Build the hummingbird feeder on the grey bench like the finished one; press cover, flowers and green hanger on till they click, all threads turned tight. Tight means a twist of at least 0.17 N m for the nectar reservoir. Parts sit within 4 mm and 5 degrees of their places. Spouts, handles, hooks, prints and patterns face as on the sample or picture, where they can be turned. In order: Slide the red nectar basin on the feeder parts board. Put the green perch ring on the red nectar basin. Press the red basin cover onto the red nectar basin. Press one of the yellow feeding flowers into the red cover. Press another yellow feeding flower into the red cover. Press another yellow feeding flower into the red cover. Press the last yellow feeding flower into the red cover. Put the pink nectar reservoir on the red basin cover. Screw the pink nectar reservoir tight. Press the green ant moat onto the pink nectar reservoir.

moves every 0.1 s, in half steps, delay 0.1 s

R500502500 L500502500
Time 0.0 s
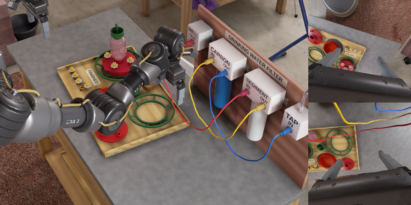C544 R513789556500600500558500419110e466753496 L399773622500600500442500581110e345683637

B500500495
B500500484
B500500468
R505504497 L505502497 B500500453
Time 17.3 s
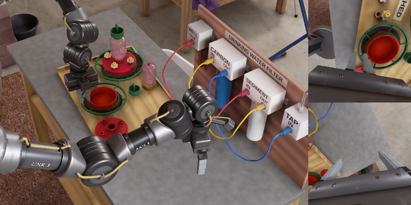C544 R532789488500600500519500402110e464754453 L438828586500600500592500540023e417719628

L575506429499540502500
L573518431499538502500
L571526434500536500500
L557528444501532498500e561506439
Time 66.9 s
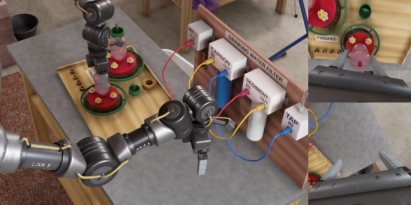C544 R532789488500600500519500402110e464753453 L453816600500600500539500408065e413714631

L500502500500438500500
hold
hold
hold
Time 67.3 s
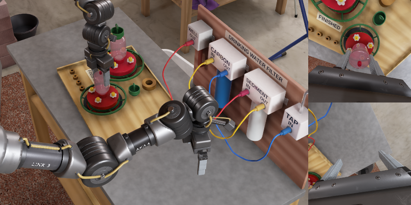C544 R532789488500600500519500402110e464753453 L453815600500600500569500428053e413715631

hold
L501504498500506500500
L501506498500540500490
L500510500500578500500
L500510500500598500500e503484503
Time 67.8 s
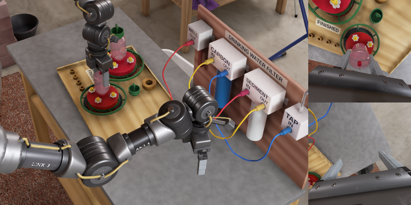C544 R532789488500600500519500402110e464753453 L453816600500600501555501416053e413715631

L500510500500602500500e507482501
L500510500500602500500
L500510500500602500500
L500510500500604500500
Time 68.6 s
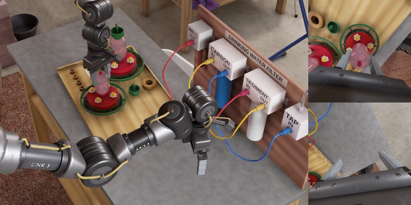C544 R532789488500600500519500402110e464753453 L453816600501600500424500435052e415711631

L500510500500602500500
L500510500500602500500
L500510500500596500500
L500510500500564500500
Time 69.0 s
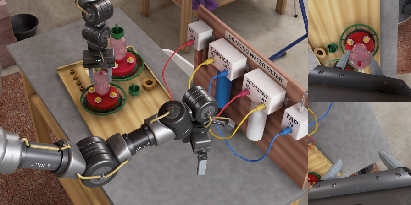C544 R532789488500600500519500402110e464753453 L453816600500600499400500501052e416709631

hold
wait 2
L502504501
hold
hold
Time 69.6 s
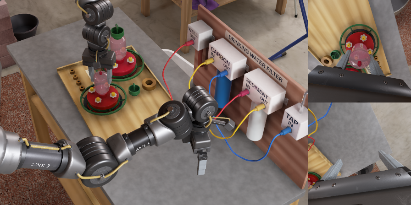C544 R532789488500600500519500402110e464753453 L453816600500600499402500520052e417708630

L500504500
L500502500
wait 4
L500502500500500500513
hold
hold
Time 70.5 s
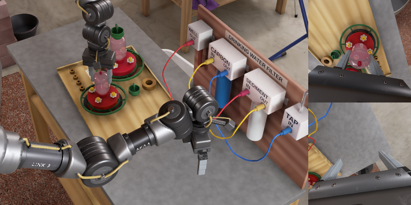C544 R532789488500600500519500402110e464753453 L453816600500600499402500520052e417708630

hold
hold
hold
L500504500500476500500
L500508500500434500500
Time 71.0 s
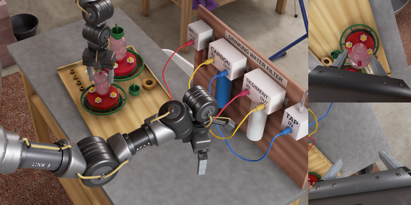C544 R532789488500600500519500402110e464753453 L453816600500600499402500520065e417708631

L500508500500402500500
L500506500500390500500
L501504498500390500500
L498502499500388500500e495496503
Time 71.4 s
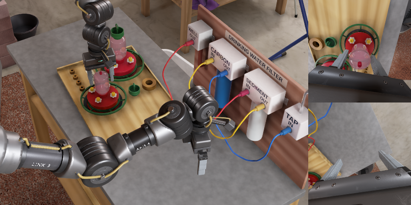C544 R532789488500600500519500402110e464753453 L453817600500600499408500461065e415711631

L500502500500388500500
L501502498500388500500
L500502500500388500500
L502500501501390498500
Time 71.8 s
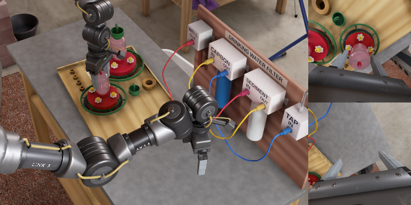C544 R532789488500600500519500402110e464754453 L453817600500600500464500407065e414713631

L500502500500388500500
L500502500500388500500
L500502500500388500500e495498503
L500502500500388500500
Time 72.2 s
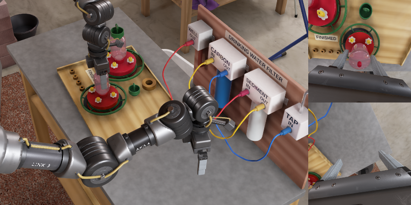C544 R532789488500600500519500402110e464754453 L453816600500600500542500409065e413715631

L500502500500388500500
L500502500500388500500
L500500500500388500500
L498502499500388500500e495496503
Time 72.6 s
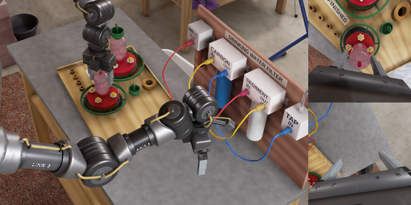C544 R532789488500600500519500402110e464754453 L453816600500600501594500467065e412717631

L500502500500388500500
L501502498500388500500
L501502498500390500500
L500502500498388499500
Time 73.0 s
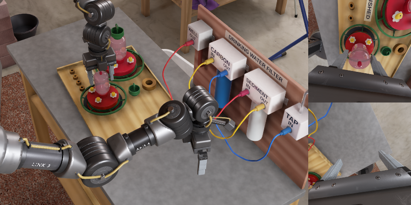C544 R532789488500600500519500402110e464754453 L453816600499600500589501545065e411719631

L498502499498388499500e492496504
L500502500500388500500
L501500498500388500500
L501502498500388500500
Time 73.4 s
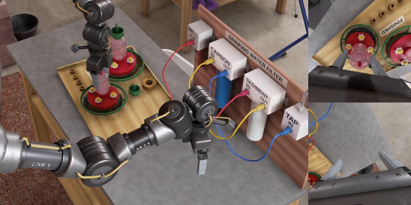C544 R532789488500600500519500402110e464753453 L453816600500600500530500596065e409720631

L500502500500410500480
L500502500500454500500
hold
hold
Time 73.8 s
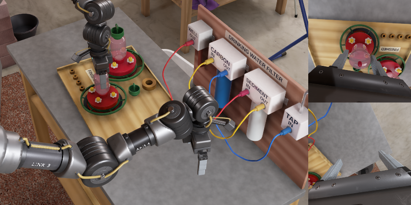C544 R532789488500600500519500402110e464753453 L453816600499600500470500595058e408722631

hold
hold
L500504500500526500500
L500508500500570500490
L500510500500602500500e509484502
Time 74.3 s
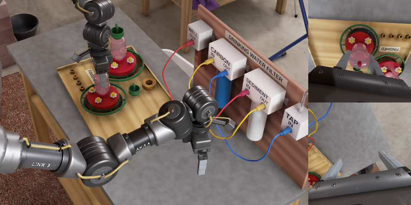C544 R532789488500600500519500402110e464753453 L453816600500600500472500596053e408722631

L500510500500612500500e509482502
L500510500500616500500e506484502
L500510500500618500500e506484502
L500510500500618500500
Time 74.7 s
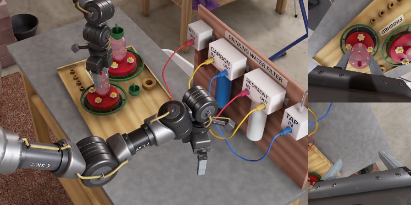C544 R532789488500600500519500402110e464753453 L453816600500600500550500587052e410720631

L500510500500618500500
L500510500502618501500
L500510500502618501500
L500510500500618500500
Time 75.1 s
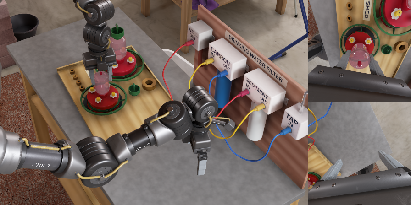C544 R532789488500600500519500402110e464753453 L453816600500600500598500521052e411718631

L498510499500616500500e506482502
L498510499502604501500e509480502
L500510500502586501500
L499510502500570500500
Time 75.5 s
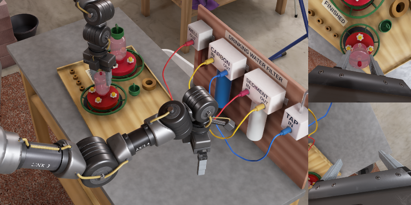C544 R532789488500600500519500402110e464754453 L453816600500600500583500444052e412716631

L497510500501566498500
L497510500501564498500
L499510502500564500500
L502504501500484500500
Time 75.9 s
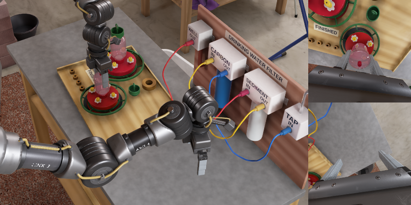C544 R532789488500600500519500402110e464754453 L453816600500600500548500412052e413715631

hold
hold
hold
hold
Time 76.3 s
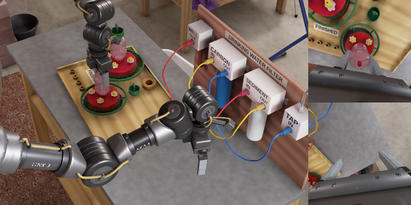C544 R532789488500600500519500402110e464754453 L453816600500600500554500416052e413716631

L500510500500516500500
L500514500500530500500
L497516500500530500500
L499516502500524500500
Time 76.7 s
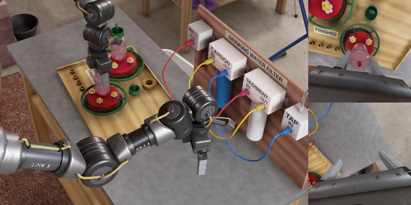C544 R532789488500600500519500402110e464753453 L453816600500600500545500411052e413716631

L497516503500520500500
L497516503500516500500
L497516503500512500500
hold
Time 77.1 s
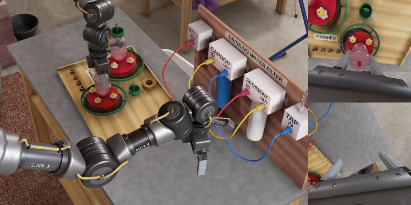C544 R532789488500600500519500402110e464754453 L453816600500600500533500406052e413715631

hold
L499512502
L499508502
L499504502
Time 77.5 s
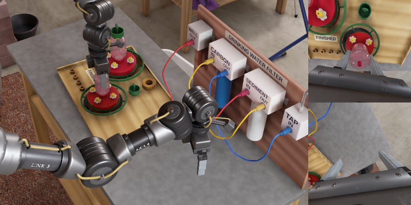C544 R532789488500600500519500402110e464754453 L453816600500600500531500405052e413715631

L499500502500500500500
L499500502500492500500
L500500500500486500500
L500500500500488500500
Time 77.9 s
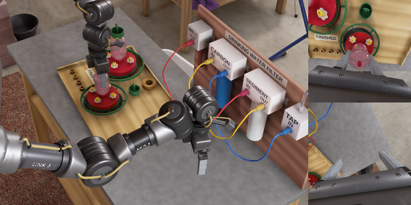C544 R532789488500600500519500402110e464754453 L453816600500600500534500406052e413715631

L501502498500494500516
hold
hold
L500502500
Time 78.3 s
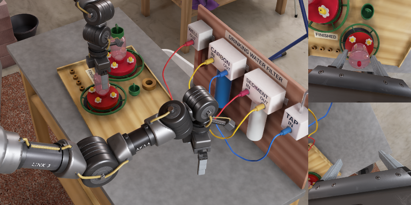C544 R532789488500600500519500402110e464754453 L453816600500600500538500407068e413716631

L500500500
L500484500
L502464501e495468509
L506440502e495452512
L516432506500502500500
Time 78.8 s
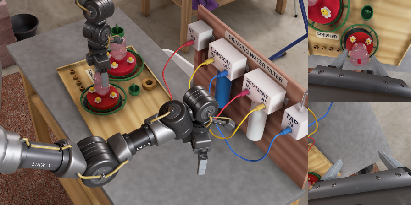C544 R532789488500600500519500402110e464754453 L453812600500600500538500408068e412713632

L544470519500504500500
L571524533500506500492
L581560537500506500500
L578574534500506500500
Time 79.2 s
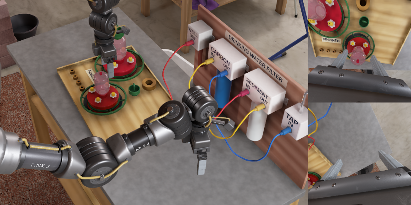C544 R531789488500600500519500402110e464754453 L461806604500600500536500407068e416709631

L574576530500506500500
L566570527501506498500
L552556522
L537542515501504498500
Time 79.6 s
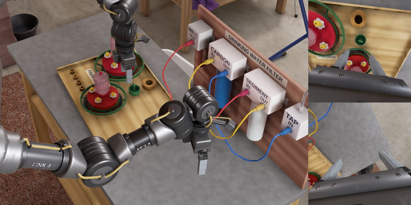C544 R532789488500600500519500402110e464754453 L477820610500600499532499405060e428718621

L519528508
L507518504
L500514503
L500510500
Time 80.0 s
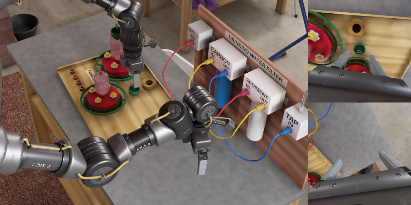C544 R532789488500600500519500402110e464754453 L482827612500600499530499405060e433722616

L501508498
L501506498
hold
hold
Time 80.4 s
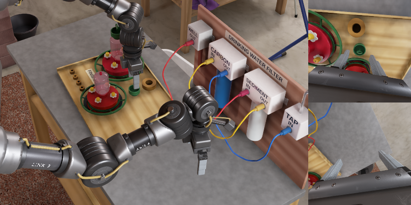C544 R532789488500600500519500402110e464754453 L482828612500600499530499405060e433723616

hold
L502510501
L502518501
L500534500
L500544500
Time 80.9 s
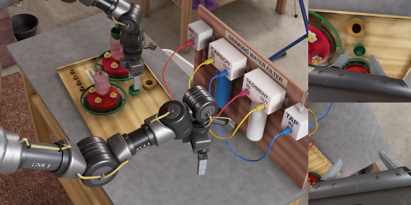C544 R532789488500600500519500402110e464754453 L482829612500600499530499405060e433724615

L500552500
L502548501
L500532500
hold
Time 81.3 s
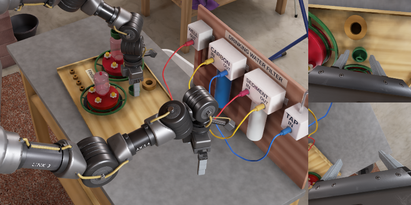C544 R532789488500600500519500402110e464754453 L482839612500600499530499405060e435731610

hold
L500502500500498500460
L502502501500498500460
L502502501500500500460
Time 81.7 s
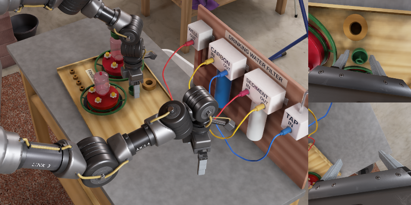C544 R532789488500600500519500402110e464754453 L482840612500600499531499405060e435732609

hold
L501502498500500500460
L500504500500500500490
L500500500500500500490
L500486500502500501490
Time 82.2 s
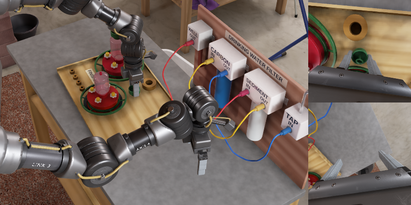C544 R532789488500600500519500402110e464754453 L482840612500600499531499405044e435732609

L498466499
L487440494500498500500
L471422488498494499500e463428563
L460412482498492499500e451422566
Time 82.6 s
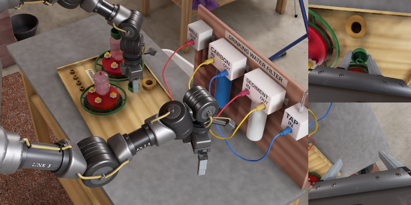C544 R532789488500600500519500402110e464754453 L481833611500600500531500405044e433727614

L451410477499492502500e450432557
L448408478499492502500
L448408478499492502500
L447408476499492502500
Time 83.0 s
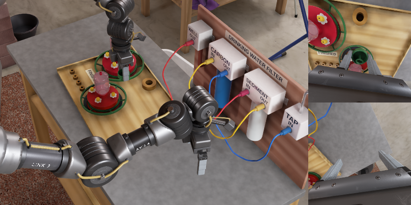C544 R532789488500600500519500402110e464754453 L472814608501600500536500407044e423714626

L445410475500492503500
L444418474499492502500e457446527
L445428475499492502500e464436522
L454444480e478442513
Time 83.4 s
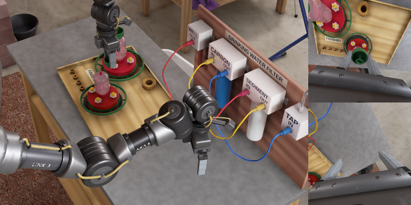C544 R532789488500600500519500402110e464754453 L460795603501600500542500409044e413704633

L467464486500496503500e485454508
L484488492e496474502
L494506498
L500512500
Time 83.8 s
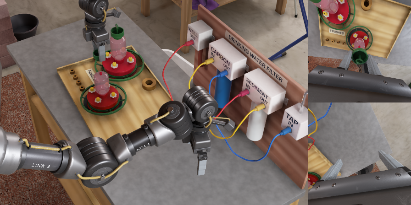C544 R532789488500600500519500402110e464754453 L453786600501600500544500410044e410696635

L500512500
L501508498
hold
hold
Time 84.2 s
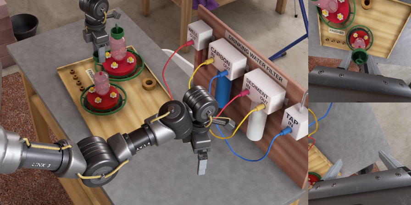C544 R532789488500600500519500402110e464754453 L453788600500600500544500410044e410697635

hold
L500528500
L497552500500498500500
L497564500
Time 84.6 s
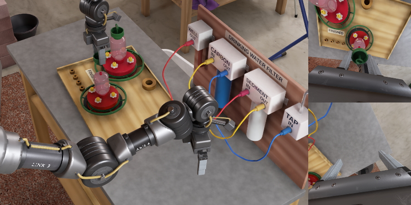C544 R532789488500600500519500402110e464754453 L453791600500600500545500410044e411698634

L500560500
L500546500
L500526500
L498516499
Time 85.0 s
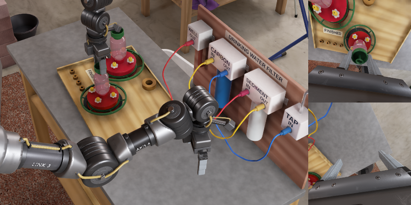C544 R532789488500600500519500402110e464754453 L453802600500600500545500411044e412704633

L498514499
L500510500
hold
hold
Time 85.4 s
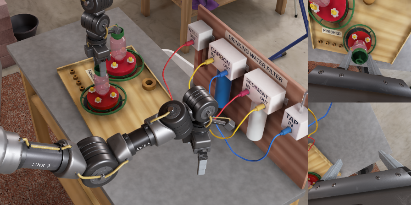C544 R532789488500600500519500402110e464754453 L453804600500600500545500411044e412705633

hold
L498510499
L500518500
L500524500
L500532500
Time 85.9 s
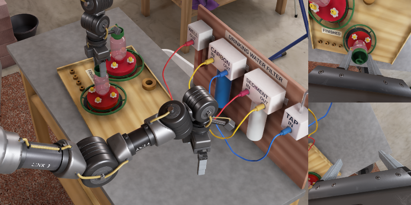C544 R532789488500600500519500402110e464754453 L453804600500600500545500411044e413706633

hold
L500532500500502500500
hold
hold
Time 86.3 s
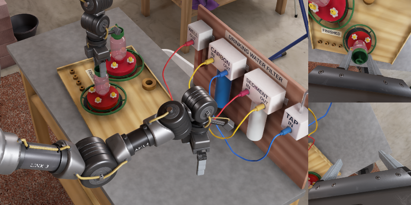C544 R531789488500600500519500402110e464754453 L453804600500600500545500411044e413706633

hold
L500518500
L500506500500500500517
L500504500e497486503
Le502484501
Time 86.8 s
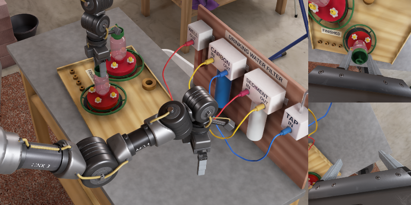C544 R532789488500600500519500402110e464754453 L453804600500600500545500411044e412706633

hold
hold
hold
L500500500
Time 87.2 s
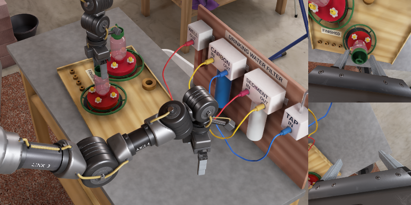C544 R532789488500600500519500402110e464754453 L453805600500600500545500411061e413705633

L500488500
L500470500
L500448500
L497430500
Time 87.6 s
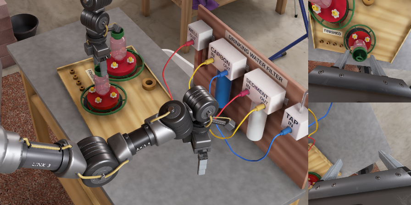C544 R532789488500600500519500402110e464754453 L453800600500600500545500411061e412703633

L482422506
L460430514
L441454521
L430476525
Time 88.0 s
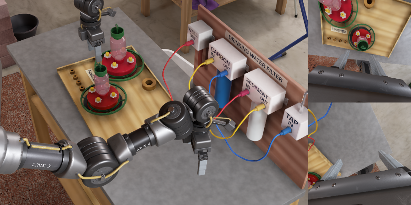C544 R532789488500600500519500402110e464754453 L448785602501600500545500411061e405696636

L441492521
L459496515
L481500507
hold
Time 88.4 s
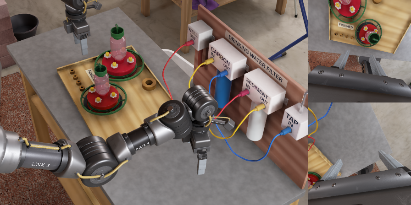C544 R532789488500600500519500402110e464754453 L436782606501600500545500411061e392695640

hold
hold
hold
hold
